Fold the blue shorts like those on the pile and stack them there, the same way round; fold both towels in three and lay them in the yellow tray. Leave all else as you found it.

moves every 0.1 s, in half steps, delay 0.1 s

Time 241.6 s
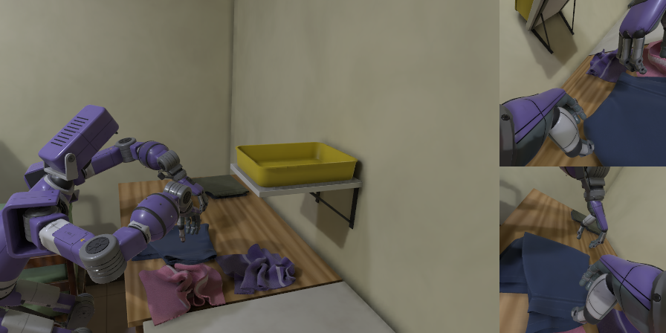C518 R450659536500600500523500597043t515518624i521576625m504576626r487576622e412631450 L447659589501600500401501514043t515482624i521424625m504424625r487424622e367614643

R530500496500524498500t500496500 L478498503500464502500
R531500501500526498500t500496500i500504500m500504499r500504500 L481500495500466500500t500504500i500496500m500496500r500496500
R531500505500528500500t500496500i500503500r500504500 L481500493500466500500t500504500i500497500m500497500r500497500e508480485
R533502507500526500500m500503500 L478502489500464500500i500497500m500497500r500497500e511478480
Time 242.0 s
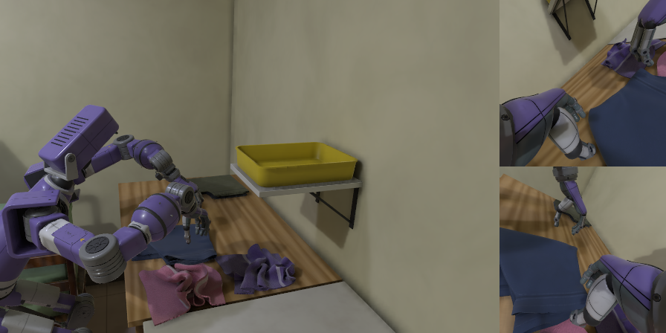C518 R457659534500600500541500591053t515513624i521581625m504581625r487581622e412631450 L442659591501600500401501488053t515487624i521419625m504419625r487419622e365611643

R535502507500526500500t500497500i500503500m500503500r500503500 L478500487500464502500t500504500i500497500m500497500r500497500e513478478
R538502508500526500500 L478500485500464502500
R538504508500526498500t500497500i500503500m500503500r500503500 L477502483500466500500t500503500i500497500m500497500r500497500
R538506512500526498500 L477504479500464500500
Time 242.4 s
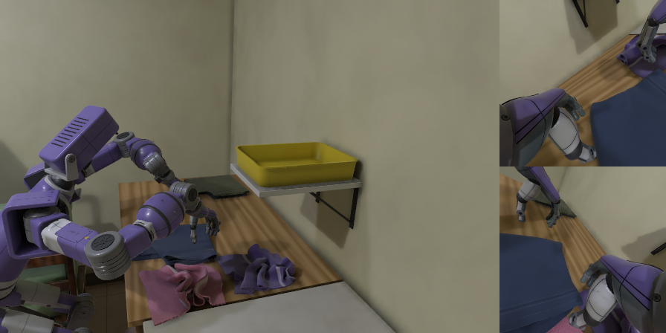C518 R464659535499600500558500582060t515509624i521584625m504585625r487585622e415631454 L437659588500600500407500463060t515491624i521416625m504416625r487415622e368607639

R538506512500526500500t500497500i500502500m500502500r500502500 L478504477500466500500t500502500i500497500m500497500r500497500
R534506513500522500500 L482504476500470500500
R528506510500518500500i500502500m500501500r500502500 L485504480500476500500t500502500
R519506507500514498500 L489502483500482502500
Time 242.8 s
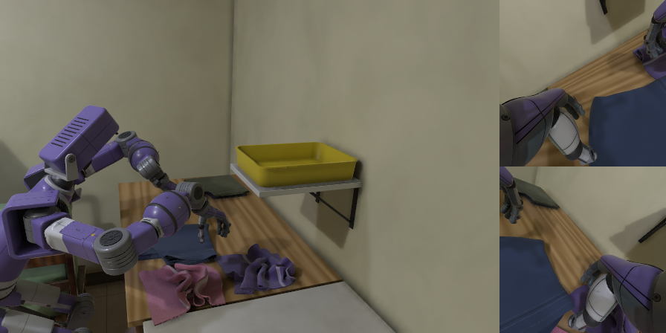C518 R473660538500600500572500569065t514506624i521587625m504587625r487587622e418631460 L433660583501600500420501440066t515493624i521412625m504412625r487412622e373605632

R513504504500510498500 L492502489500488502500
R506502501 L497500494
hold
hold
